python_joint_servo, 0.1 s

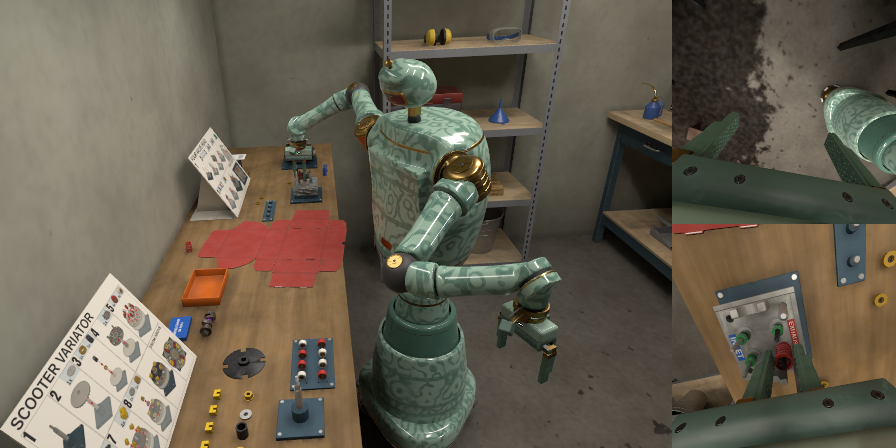R joints 62 118 -89 91 126 -70 -79, 170 -687 94, 2 -1 -100, 92 -39 2, 26. L joints 69 14 95 120 64 132 0, 154 573 83, 0 0 -100, 0 -100 0, 110. Torso joints 348. Base. Camera 830 1114 832, -37 -81 -46, -90 43 -4
right.servo_j([1.087, 2.059, -1.552, 1.596, 2.205, -1.226, -1.370])
right.gripper.move(0.026)
left.servo_j([1.207, 0.244, 1.655, 2.089, 1.121, 2.300, -0.001])
left.gripper.move(0.110)
torso.move(0.348)
base.move(0.000, 0.000, 0.000)

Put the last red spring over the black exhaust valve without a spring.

right.servo_j([1.080, 2.078, -1.523, 1.605, 2.221, -1.255, -1.362])
right.gripper.move(0.034)
left.servo_j([1.207, 0.245, 1.655, 2.087, 1.122, 2.300, -0.001])
